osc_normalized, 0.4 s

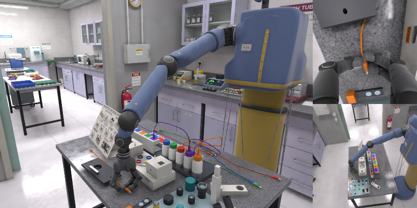R 985 -256 9, -1 0 -100, -94 33 1, 2, tips 0 -14 159, 15 4 161, -15 18 160. Base. Camera 1550 465 690, -71 -65 -27, -67 74 -1

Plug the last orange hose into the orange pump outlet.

[-0.003, -0.005, 0.116, 0.000, 0.000, 0.000, 0.99, 0.000, 0.000, 0.000, 0.000, 0.000, 0.000, 0.000, 0.000, 0.000, 0.000, 0.000, 0.000]
